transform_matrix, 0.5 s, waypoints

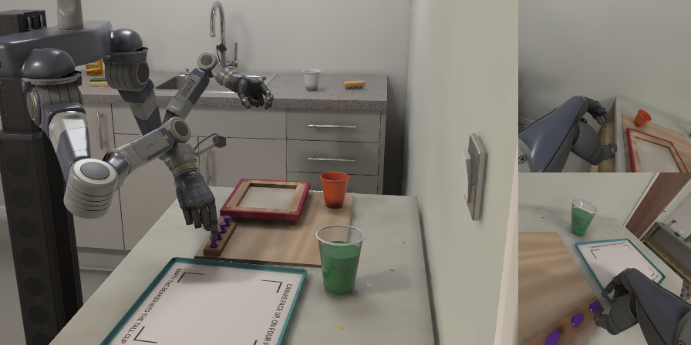R 428 -204 65, 15 9 -99, 52 -85 0, 17, tips 15 24 124, 15 69 125, 6 43 75, -10 40 66, -22 39 60. L 422 390 228, 35 -75 -56, -91 -42 -1, 42, tips 15 -18 124, 24 -75 126, 6 -75 125, -10 -40 66, -21 -39 59. Base. Camera 806 -1499 646, -19 93 -31, 98 19 -2
right matrix: 0.838 0.525 0.148 0.428 0.518 -0.851 0.088 -0.204 0.172 0.003 -0.985 0.065; gripper: 0.017; thumb: 0.015 0.024 0.124; index: 0.015 0.069 0.125; middle: 0.006 0.043 0.075; ring: -0.010 0.040 0.066; little: -0.022 0.039 0.060
left matrix: 0.228 -0.907 0.354 0.422 -0.509 -0.421 -0.751 0.390 0.830 -0.009 -0.557 0.228; gripper: 0.042; thumb: 0.015 -0.018 0.124; index: 0.024 -0.075 0.126; middle: 0.006 -0.075 0.125; ring: -0.010 -0.040 0.066; little: -0.021 -0.039 0.059
base: 0.000 0.000 0.000

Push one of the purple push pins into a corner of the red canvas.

right matrix: 0.838 0.526 0.149 0.432 0.518 -0.851 0.088 -0.201 0.173 0.003 -0.985 0.039; ring: -0.010 0.041 0.066; little: -0.021 0.039 0.060
left matrix: 0.228 -0.907 0.354 0.422 -0.508 -0.421 -0.751 0.390 0.830 -0.009 -0.557 0.228; middle: 0.006 -0.076 0.125
